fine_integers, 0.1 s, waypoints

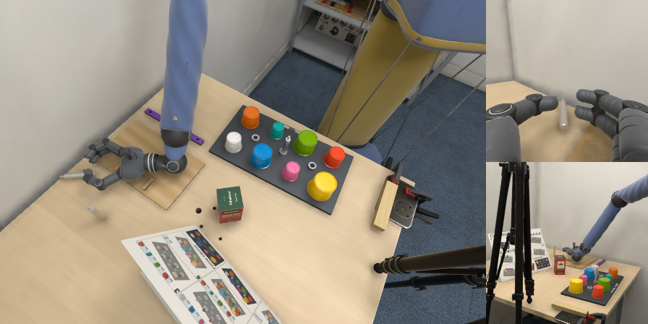R 471 -1111 63, 11 -99 -3, -99 -11 0, 26, tips 0 -25 159, 15 24 160, -15 24 161. Base. Camera 831 -669 783, -49 4 -87, -4 100 7
47133,-111062,6337,13125,-11694,12773,2645,0,-2518,15896,1517,2377,16030,-1517,2379,16065,0,0,0

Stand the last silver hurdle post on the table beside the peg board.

47162,-111050,6506,13673,-12090,12500,2827,0,-2617,15896,1517,2390,16022,-1517,2392,16057,7,1,1
